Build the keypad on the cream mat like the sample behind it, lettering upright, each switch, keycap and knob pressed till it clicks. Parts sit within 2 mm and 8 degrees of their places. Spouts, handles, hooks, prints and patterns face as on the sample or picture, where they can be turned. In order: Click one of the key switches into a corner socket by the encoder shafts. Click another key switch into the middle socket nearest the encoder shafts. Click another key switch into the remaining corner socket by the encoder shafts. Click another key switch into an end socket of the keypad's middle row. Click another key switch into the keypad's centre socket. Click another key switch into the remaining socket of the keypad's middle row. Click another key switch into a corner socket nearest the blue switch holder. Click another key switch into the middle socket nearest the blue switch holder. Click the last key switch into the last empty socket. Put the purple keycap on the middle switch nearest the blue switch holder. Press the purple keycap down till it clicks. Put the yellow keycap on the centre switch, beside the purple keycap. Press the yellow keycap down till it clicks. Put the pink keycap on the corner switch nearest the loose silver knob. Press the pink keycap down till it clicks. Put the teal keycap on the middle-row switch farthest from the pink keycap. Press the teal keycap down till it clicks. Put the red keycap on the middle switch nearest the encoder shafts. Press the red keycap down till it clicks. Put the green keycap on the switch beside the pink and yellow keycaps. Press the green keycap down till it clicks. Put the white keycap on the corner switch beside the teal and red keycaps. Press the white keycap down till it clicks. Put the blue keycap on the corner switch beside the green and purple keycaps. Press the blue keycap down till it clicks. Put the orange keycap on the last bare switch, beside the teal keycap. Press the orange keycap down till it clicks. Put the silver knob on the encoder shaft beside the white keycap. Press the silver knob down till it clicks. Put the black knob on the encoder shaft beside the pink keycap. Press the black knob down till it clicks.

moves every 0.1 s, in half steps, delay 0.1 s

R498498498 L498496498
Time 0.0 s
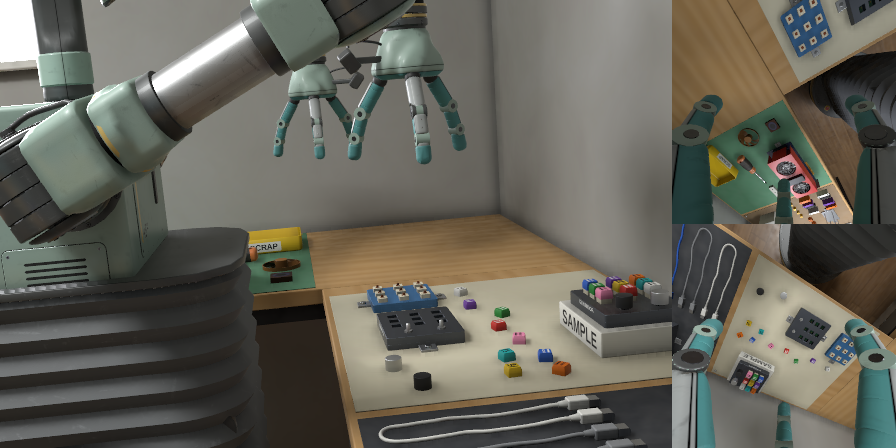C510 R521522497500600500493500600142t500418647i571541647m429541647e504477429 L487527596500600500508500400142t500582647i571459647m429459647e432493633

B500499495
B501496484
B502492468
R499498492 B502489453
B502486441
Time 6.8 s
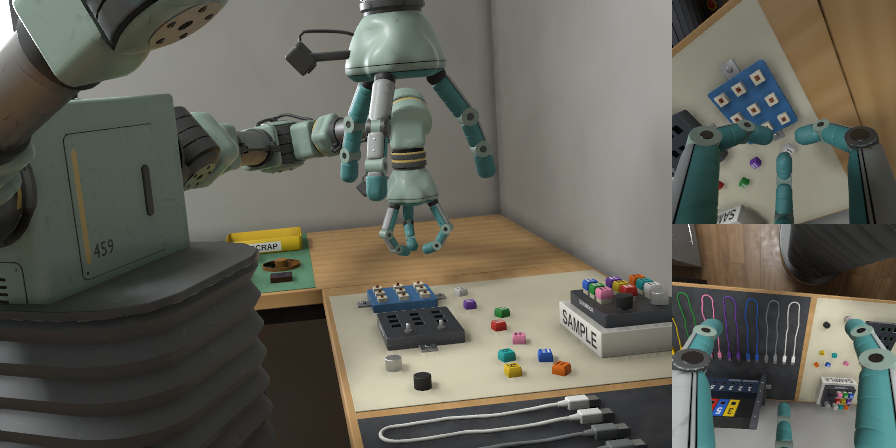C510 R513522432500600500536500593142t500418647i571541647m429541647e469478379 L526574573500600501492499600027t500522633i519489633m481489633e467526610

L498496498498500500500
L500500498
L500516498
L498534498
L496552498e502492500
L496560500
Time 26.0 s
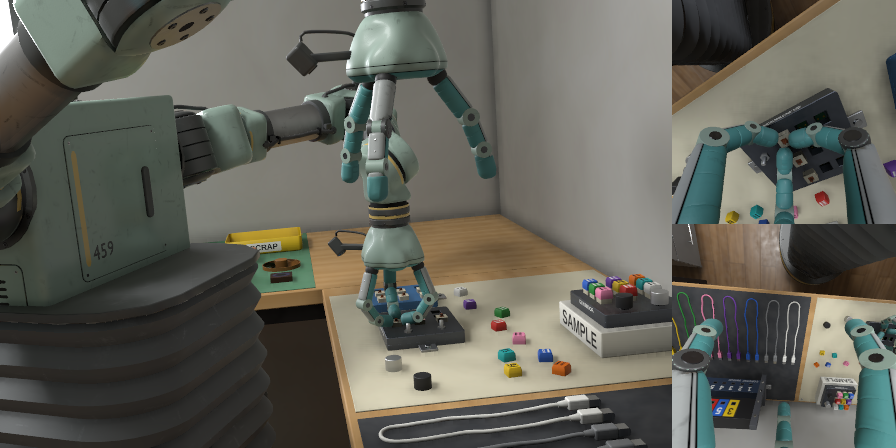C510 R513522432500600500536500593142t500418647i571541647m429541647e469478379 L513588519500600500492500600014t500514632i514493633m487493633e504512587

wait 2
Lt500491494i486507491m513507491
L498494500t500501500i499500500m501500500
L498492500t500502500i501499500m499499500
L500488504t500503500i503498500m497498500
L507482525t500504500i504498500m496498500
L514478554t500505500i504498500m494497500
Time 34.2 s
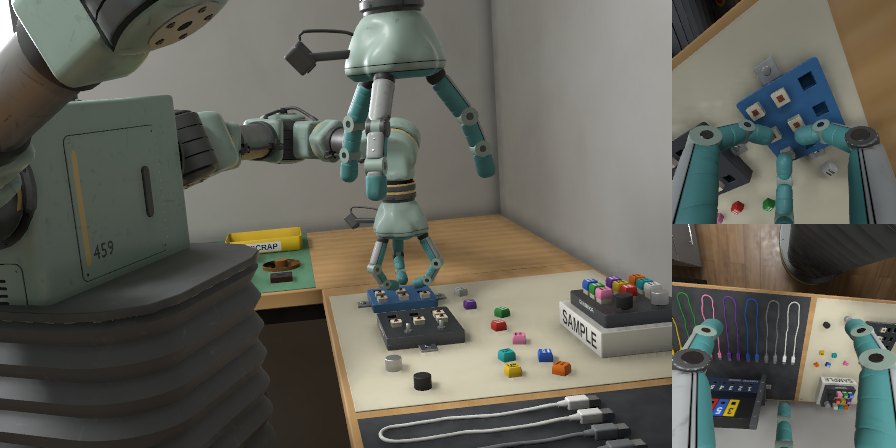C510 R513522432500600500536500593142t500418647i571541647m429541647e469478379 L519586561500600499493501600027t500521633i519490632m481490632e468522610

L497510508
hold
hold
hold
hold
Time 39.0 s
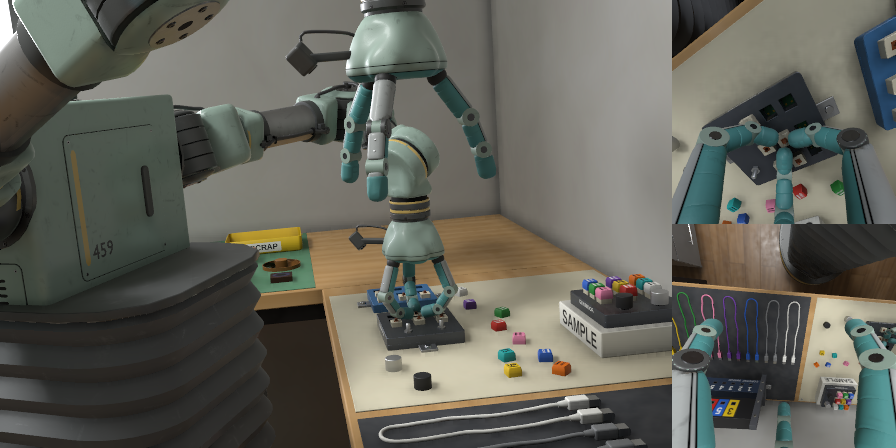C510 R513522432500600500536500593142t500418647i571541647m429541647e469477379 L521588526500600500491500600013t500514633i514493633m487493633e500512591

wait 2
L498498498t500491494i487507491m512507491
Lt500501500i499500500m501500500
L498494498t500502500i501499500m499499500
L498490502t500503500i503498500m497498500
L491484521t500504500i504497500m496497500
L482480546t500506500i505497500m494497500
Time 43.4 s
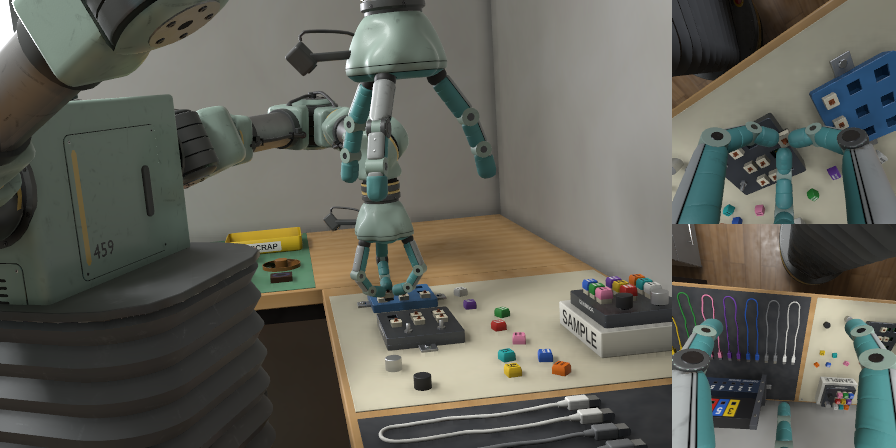C510 R513522432500600500536500593142t500418647i571541647m429541647e469477379 L512582537500600501492499600013t500514633i513493633m487493633e484515603

L502514430
L499510458
L498504480
hold
L498498498
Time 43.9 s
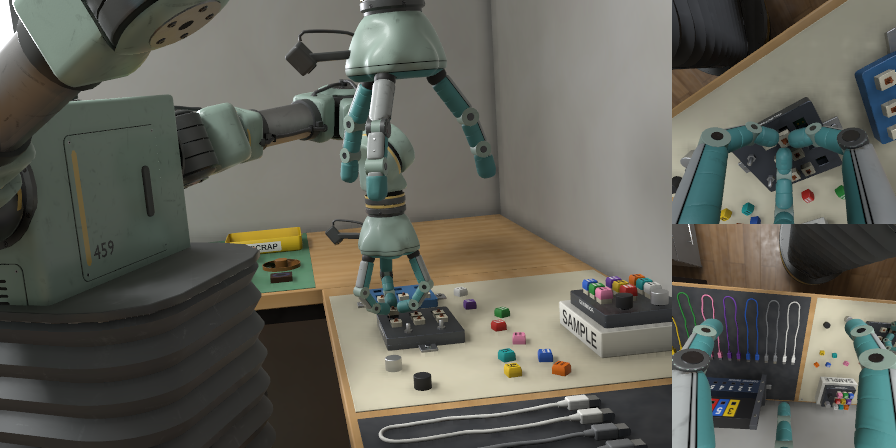C510 R513522432500600500536500593142t500418647i571541647m429541647e469477379 L513585525500600500492500600013t500514633i513493633m487493633e498511592

hold
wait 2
L498502498
L498506498500498500500
L498512498
L498518498
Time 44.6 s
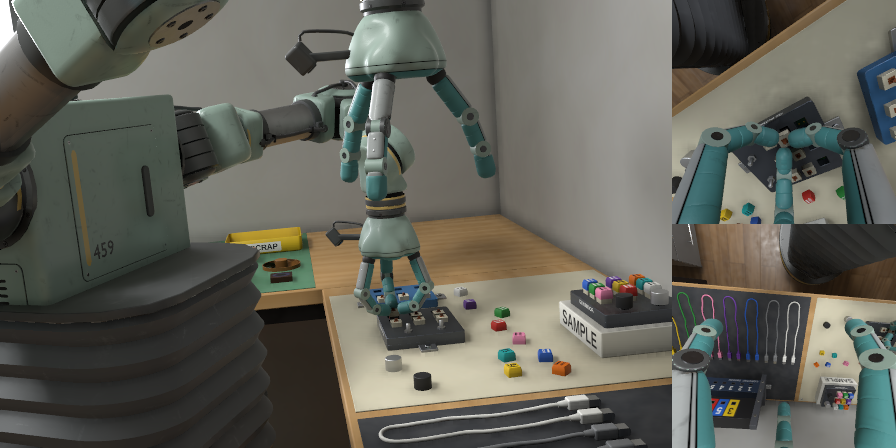C510 R513522432500600500536500593142t500418647i571541647m429541647e469477379 L513585525500600500492500600013t500514633i513493633m487493633e499511592

L498524498
L498528498
L498526500
L498522500
L498512500
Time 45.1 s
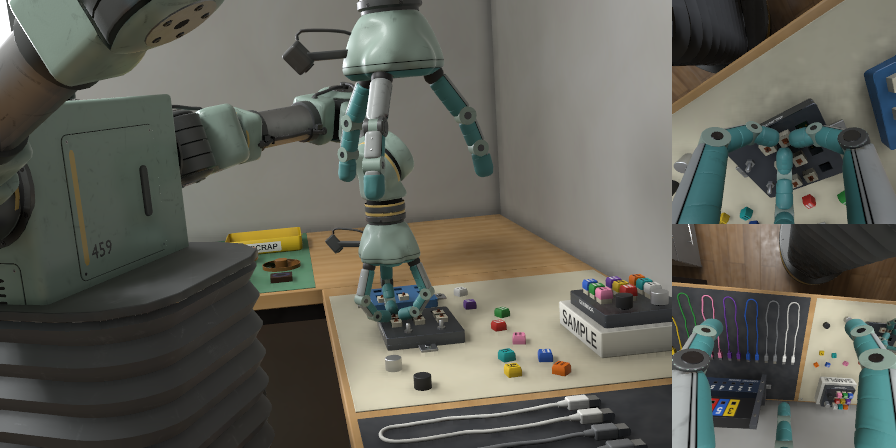C510 R513521432500600500536500593142t500418647i571541647m429541647e469477379 L513588525502600499491501600014t500515632i513493633m487493633e499513592

L498502500
L498500500
hold
hold
L498500498
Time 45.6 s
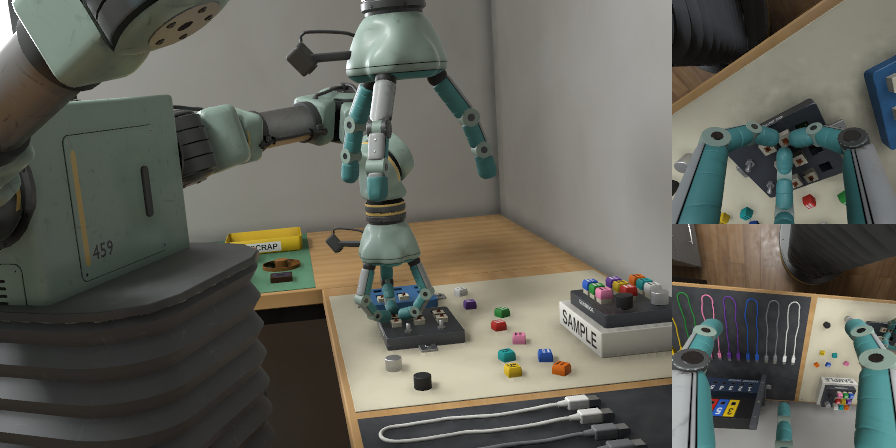C510 R514522432500600500536500593142t500418647i571541647m429541647e469478379 L513588525501600500492500600013t500515633i513493633m487493633e499512592

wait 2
L498498498t500491493i487507490m513507490
L498496498t500500499i499500500m501500500
L498494498t500502500i501499500m499499500
L502488502t500503500i503498500m497498500
L509480523t500504500i504498500m496497500
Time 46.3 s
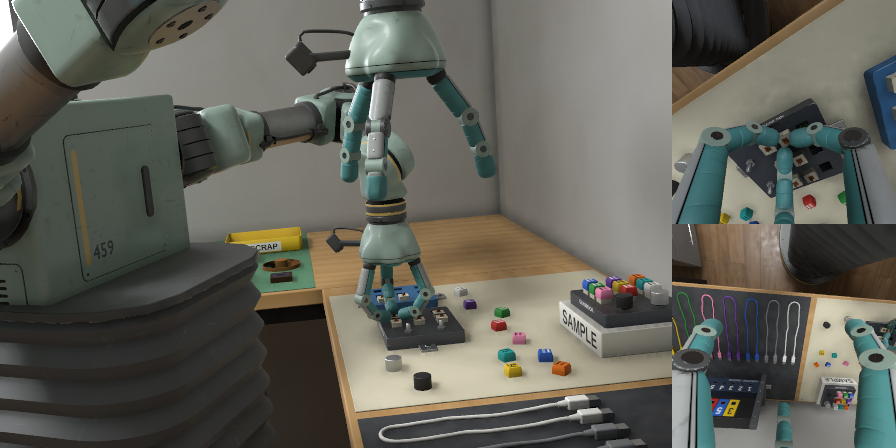C510 R513522432500600500536500593142t500418647i571541647m429541647e469477379 L513587525500600500492500600014t500516633i514493633m487493633e499512592

L520474551t500505500i505497500m494497500
L534480583t500504500m496497500
L544488604
L550500617500502500500
L552506619i500499499m500500499
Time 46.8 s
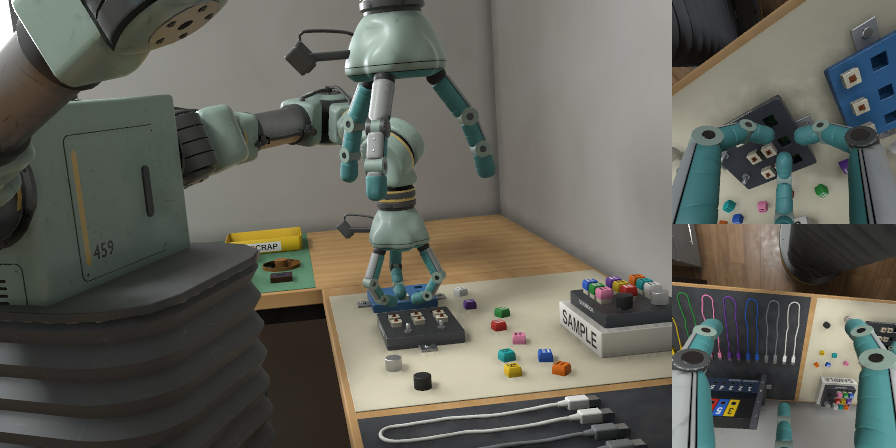C510 R513522432500600500536500593142t500418647i571541647m429541647e469477379 L519584538500600500491500600027t500521633i519490633m481489633e486515601

L546514606
L538518587
L522518555
L511514527
hold
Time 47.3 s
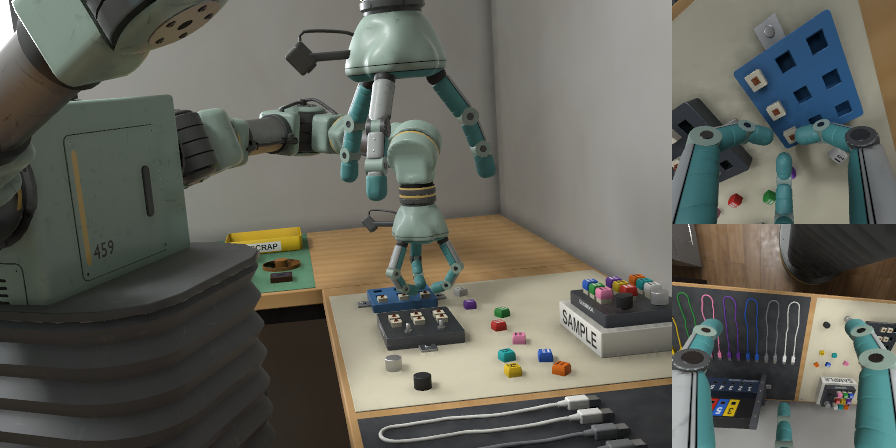C510 R513522432500600500536500593142t500418647i571541647m429541647e469477379 L527587556499600500492500600027t500522633i519489632m481489632e479518606

hold
hold
hold
Lt500495500i496502500m504502500
hold
Lt500495500i496502500m504502500
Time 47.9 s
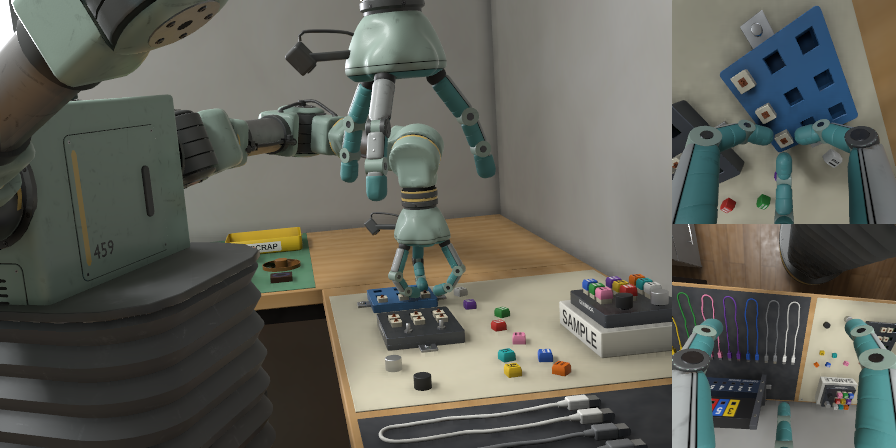C510 R513522432500600500536500593142t500418647i571541647m429541647e469477379 L528589557500600500492500600026t500521633i518490632m482490632e478519606

Lt500496500i496502500m504502500
Lt500496500i496502500m504502500
Lt500496500i496503500m504502500
Lt500496500i500501500m502501500
Lt500494496i492505494m508505494
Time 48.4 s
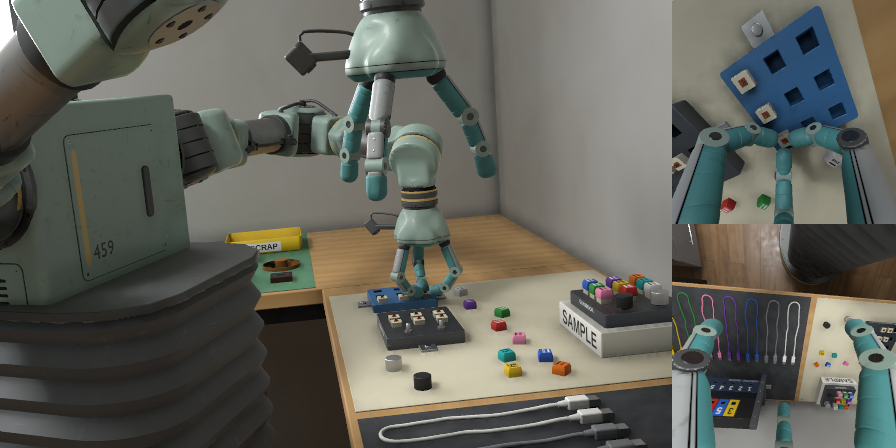C510 R513522432500600500536500593142t500418647i571541647m429541647e469477379 L528589557500600500492500600014t500514633i513492633m487492633e478519606

Lt500488490i483510485m516510486
Lt500483486i477514478m522514478
L498492500
L498482500i477513478
L497474488m522513479
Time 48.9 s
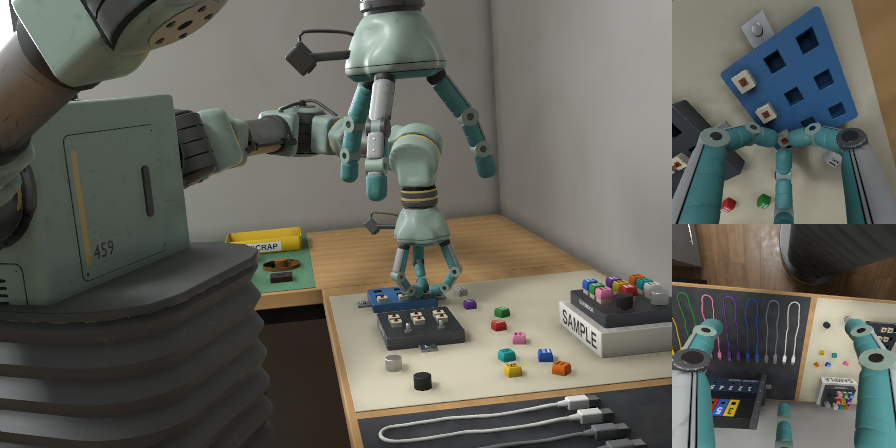C510 R513522432500600500536500593142t500418647i571541647m429541647e469477379 L528588557500600500492500600013t500514633i513492633m487492633e478519606

L500470468
L501472442
L502478420e563468463
L503486406e572462456
L504492402
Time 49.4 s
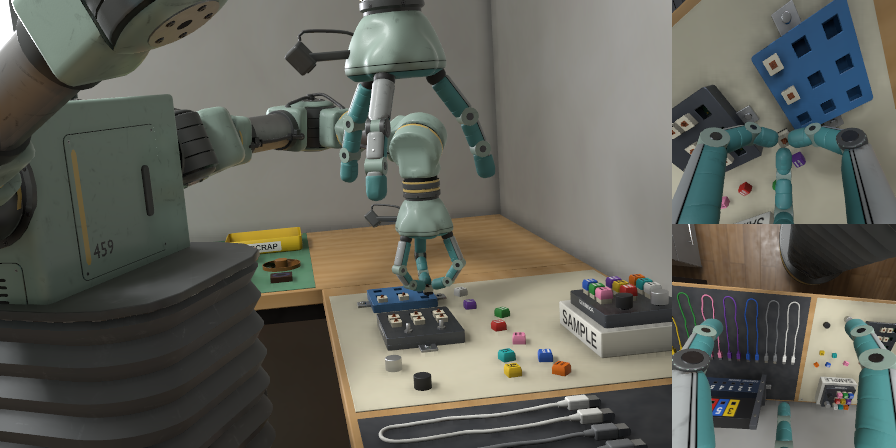C510 R513522432500600500536500593142t500418647i571541647m429541647e469477379 L529583546500600500492500600013t500514633i513492633m487492633e487514601

L503500412
L500506430
L498508451
hold
hold
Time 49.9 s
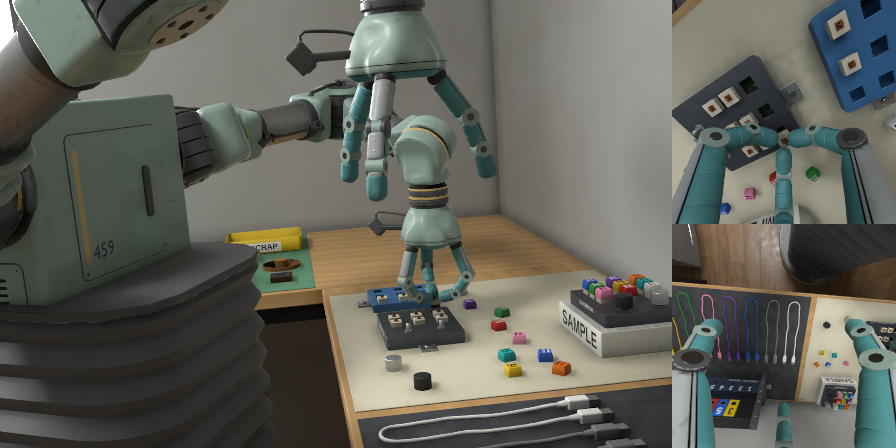C510 R513522432500600500536500593142t500418647i571541647m429541647e469477379 L529585533500600500492500600013t500514633i513492633m487492633e496511594

hold
hold
L500502498
L500506498
L500512498
L498518498
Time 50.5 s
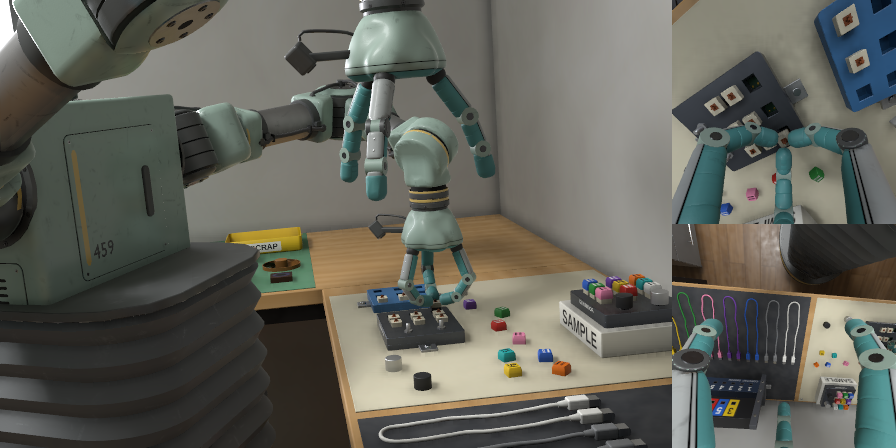C510 R513522432500600500536500593142t500418647i571541647m429541647e469477379 L529585532500600500492500600013t500514633i513492633m487492633e498511593

L498524498500500498500
L498528498
L498526498
L498522500
L498512500
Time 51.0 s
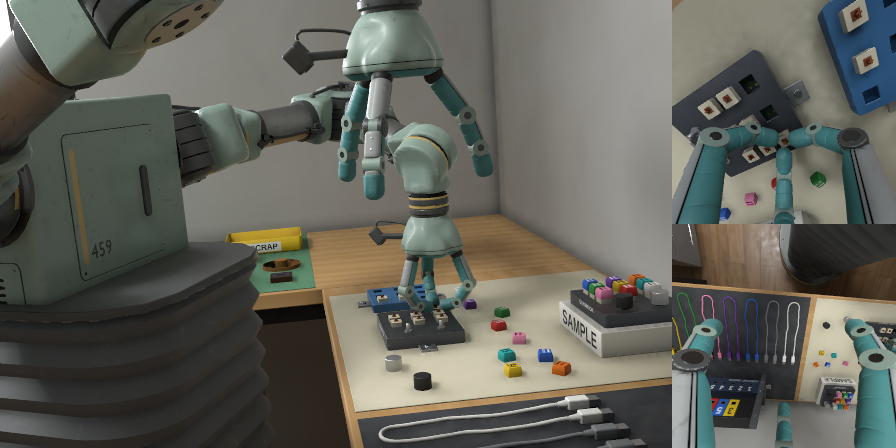C510 R513521432500600500536500593142t500418647i571541647m429541647e469477379 L529588532500600499492501600014t500514633i513493633m487493633e498512593

L498502500
L498500500
hold
L498500498
hold
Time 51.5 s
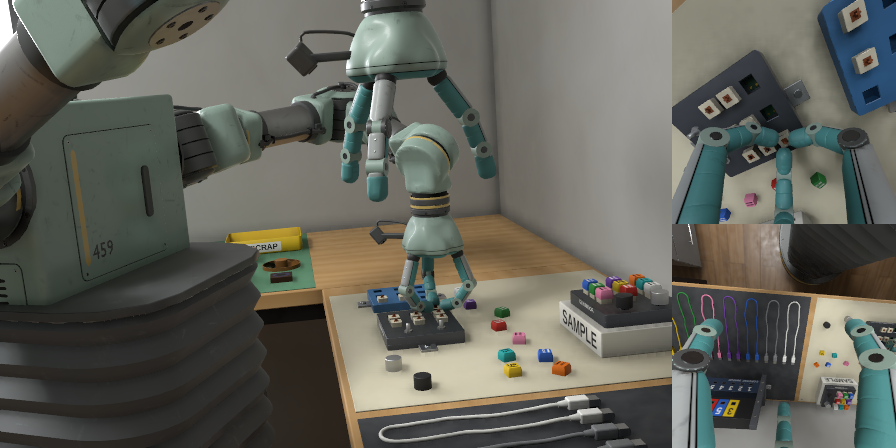C510 R514522432500600500536500593142t500418647i571541647m429541647e469478379 L529588532499600500492500600014t500514633i513493633m487493633e498512593

hold
hold
L498498498t500491494i487507491m512507491
L498496498t500501500i499500500m501500500
L498492498t500502500i501499500m499499500
L498490502t500503500i503498500m497498500
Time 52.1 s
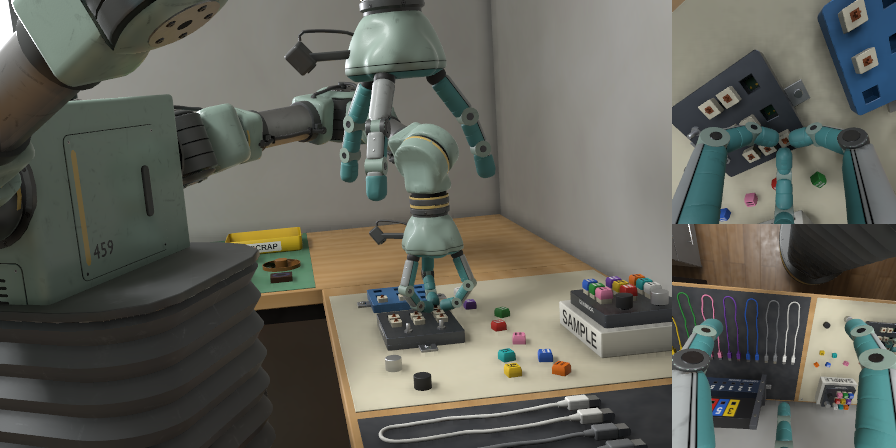C510 R513522432500600500536500593142t500418647i571541647m429541647e469477379 L529587532500600500492500600014t500515633i513493633m487493633e498512593

L490484517t500504500i504497500m496498500
L479480538t500506500i505497500m495497500
L470482563t500504500
L462488580
L459496592
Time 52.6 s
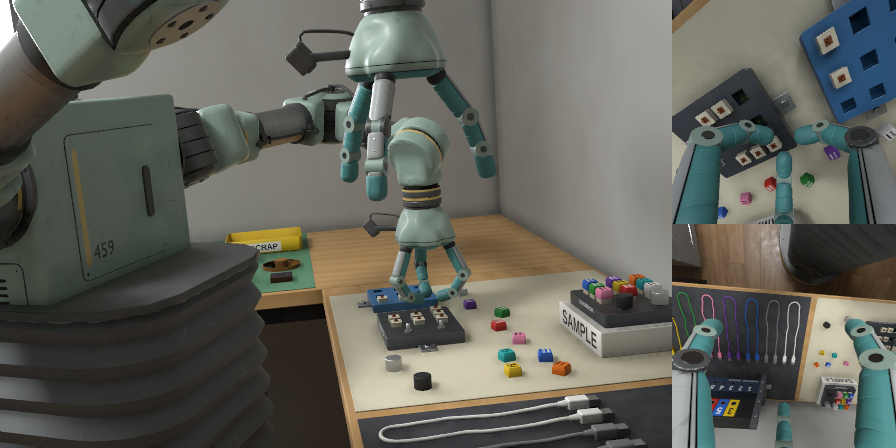C510 R513522432500600500536500593142t500418647i571541647m429541647e469477379 L527585538501600500492500600026t500521633i518489633m482490633e493513597

L457502592
L462510580
L470518563
L481518538
L490516519
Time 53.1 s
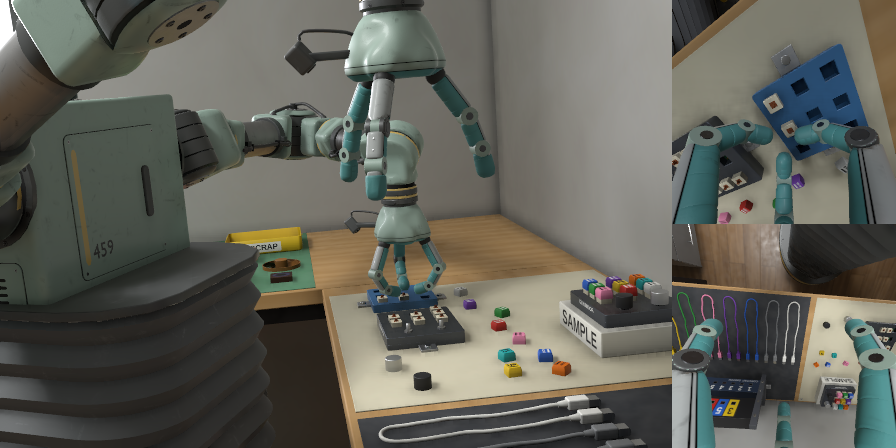C510 R513522432500600500536500593142t500418647i571541647m429541647e469477379 L520587555501600500492500600027t500521633i519489633m482489633e474520608

hold
hold
hold
hold
Lt500495500i496502500m504502500
Lt500494500i495503500m505503500
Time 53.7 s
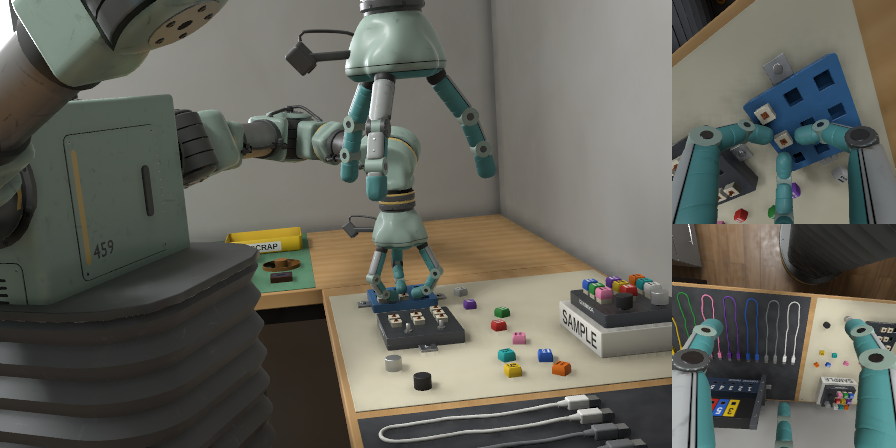C510 R513522432500600500536500593142t500418647i571541647m429541647e469477379 L519589557501600500492500600027t500521633i519489633m482489633e472521609

Lt500494500
Lt500496500i495503500m505503500
Lt500496500i495503500m505503500
Lt500496500i499500500m501500500
Lt500498497i495503496m505503496
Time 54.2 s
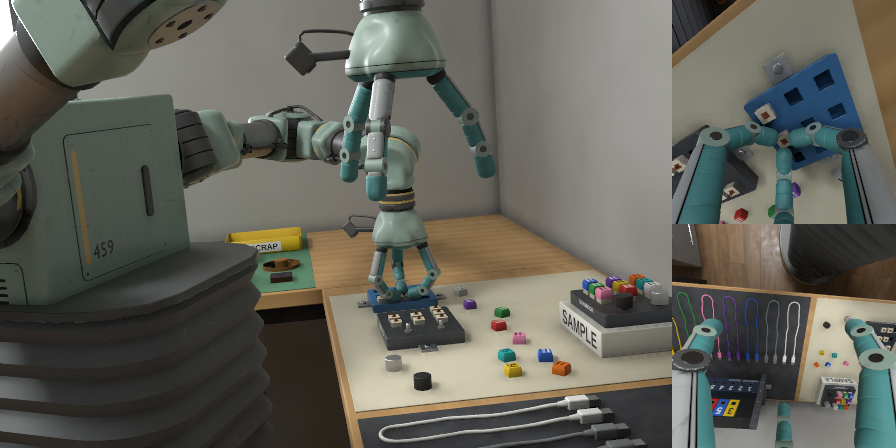C510 R513522432500600500536500593142t500418647i571541647m429541647e469477379 L519589557501600500492500600014t500514634i514492634m487493634e472521609

Lt500497497i494503495m506503495
L498496498i493503495
L498488500t500497498m507503496
L498476496i492504495m508504495
L498470480500500500500t500496497i491504494m508504494
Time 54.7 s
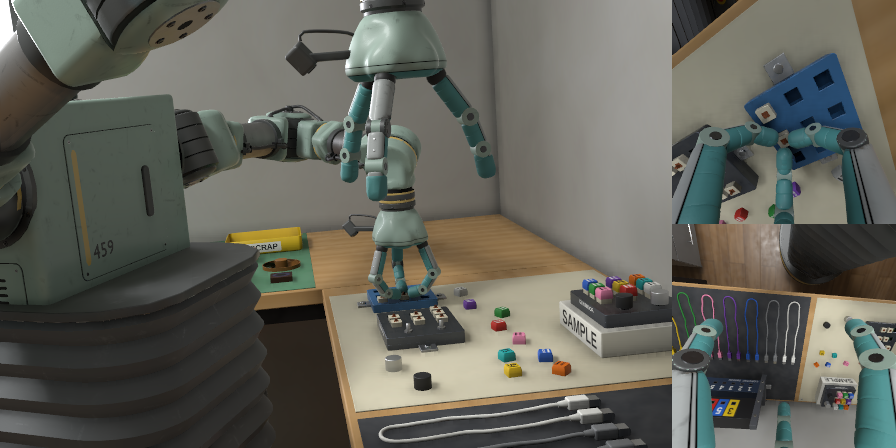C510 R513522432500600500536500593142t500418647i571541647m429541647e469477379 L519588557500600500492500600014t500514633i514493633m487493633e472521609

L501470456t500495497m509505494
L502476430i490505493m510505493
L505482410t500494496i489505493m511505493
L506488402i488505492m511506492e589460450
L503496404t500493495i488506491m512506491e589460444
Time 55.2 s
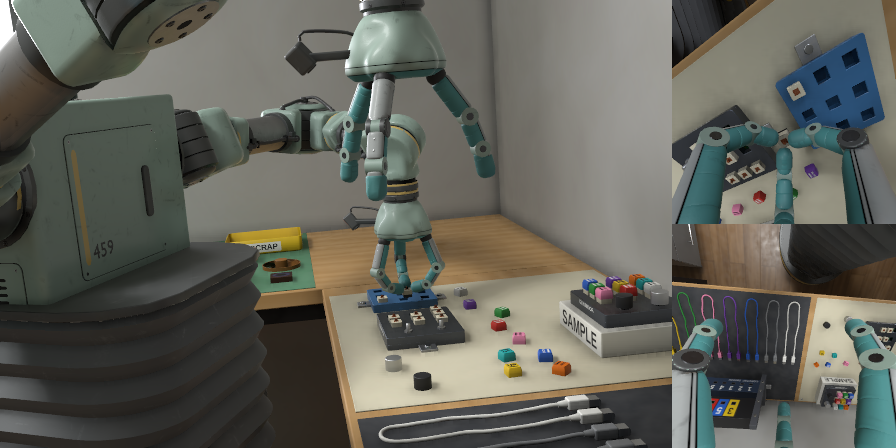C510 R513522432500600500536500593142t500418647i571541647m429541647e469477379 L520583543500600500492500600014t500514633i514493633m487493633e484516603

L504502420
L501508440t500492495i486507491m514507490
L500506464t500491494i486507489m514507489
hold
Li484508488m516508488
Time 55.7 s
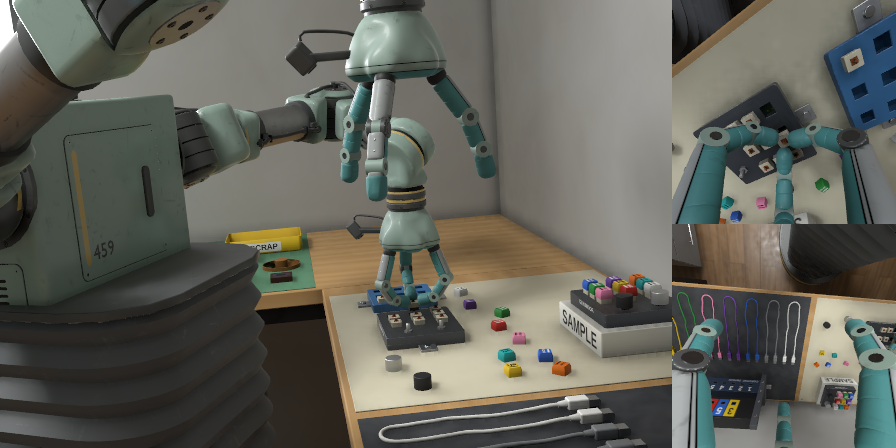C510 R513522432500600500536500593142t500418647i571541647m429541647e469477379 L521585532500600500492500600014t500514633i514493633m487493633e494512596

Lt500490493m516508487
Li483508487m517509487
hold
L498500500t500489492i482509486m518509485
L498506500t500488492i481509485
L498512500t500488491i480510484m519510483
L498516500
L498520498t500487490i479510483m521511482
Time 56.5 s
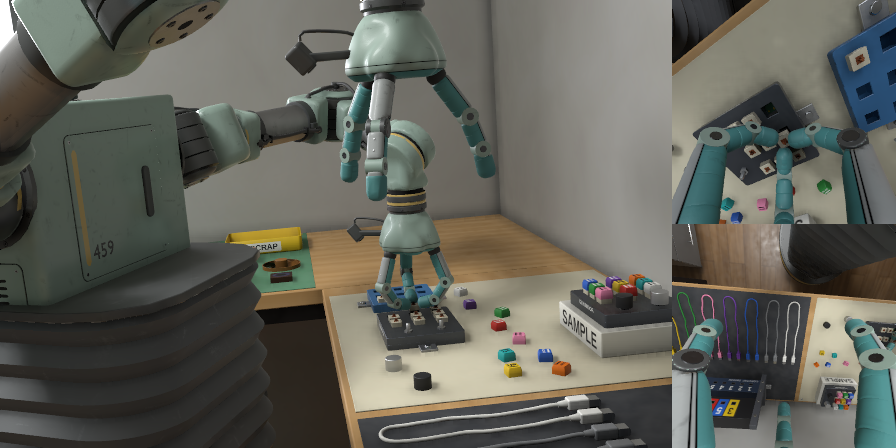C510 R513522432500600500536500593142t500418647i571541647m429541647e469477379 L521586531500600500492500600014t500514633i514493633m487493633e495512595

L496526498500498500500
L496526500t500486490i478511482m522511481
Lt500485489i478512481m522512481
L498520500
L498506500t500483488i477512480m523512480
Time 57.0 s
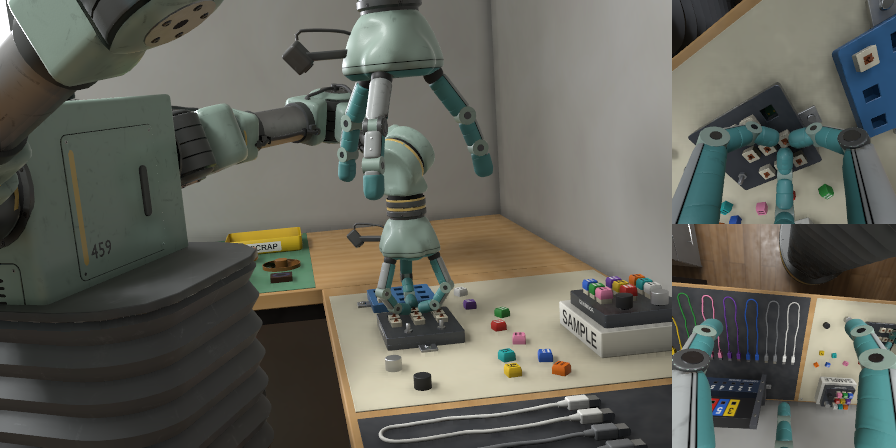C510 R513522432500600500536500593142t500418647i571541647m429541647e469478379 L521588531500600499492501600013t500514632i514493633m487494633e495513595

L498500500t500483487i477512479m523512479
hold
hold
hold
hold
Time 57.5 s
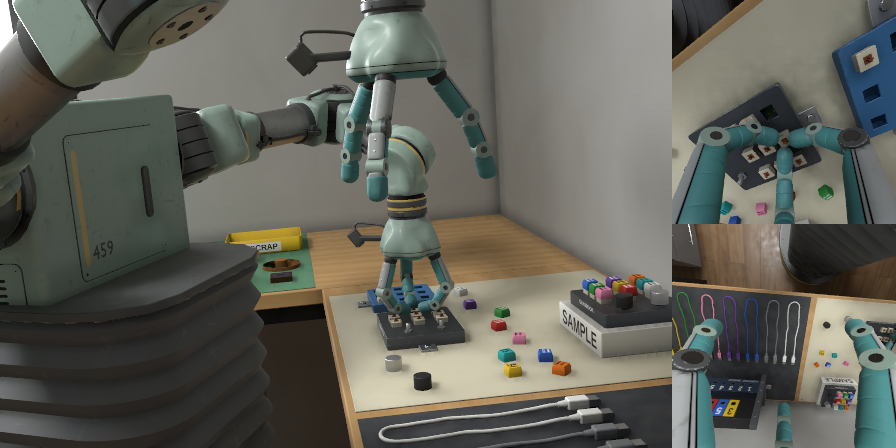C510 R513522432500600500536500593142t500418647i571541647m429541647e469477379 L521588531500600499491501600013t500514633i514493633m487494633e495513595

hold
L498500500t500487491i481510485m518510485
L498498500t500495497i493504495m507504495
L498494500t500501500i501500500m499500500
L496490502t500503500i502499500m498499500
L490484517t500504500i503498500m497498500
L479478538t500506500i505497500m495497500
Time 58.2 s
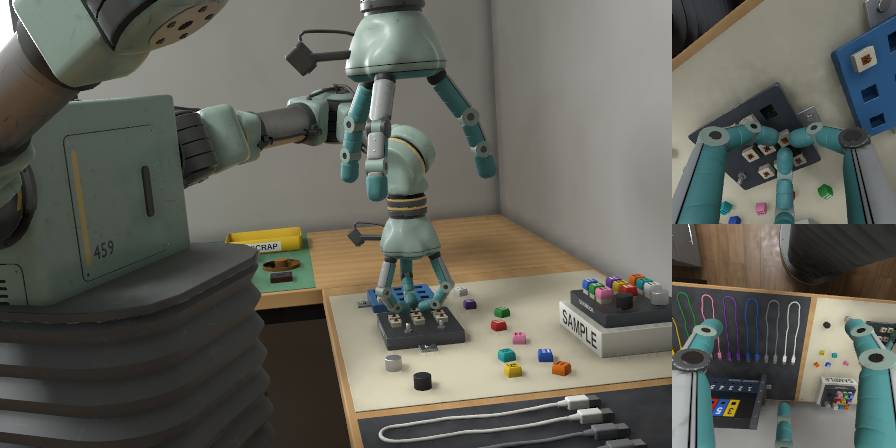C510 R514522432500600500536500593142t500418647i571541647m429541647e469477379 L521587532500600500492500600016t500516633i515493633m486493633e495513595

L468482563t500505500i504497500m495497500
L460488580
L455496589m499498500
L457502590500502500500i500499499m500499499
L460510578
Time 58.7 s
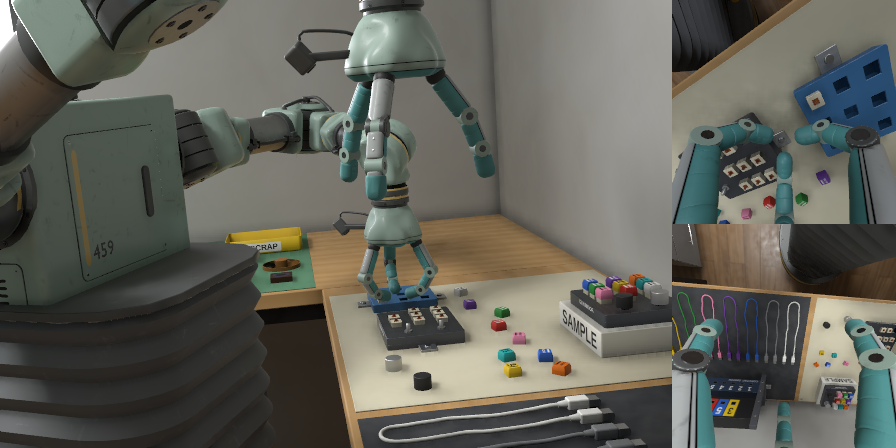C510 R513522433500600500536500593142t500418647i571541647m429541647e469477379 L515585546500600500491500600027t500522633i519490633m481490633e481517605

L468518563
L479518538
L490514519
L495508505
hold
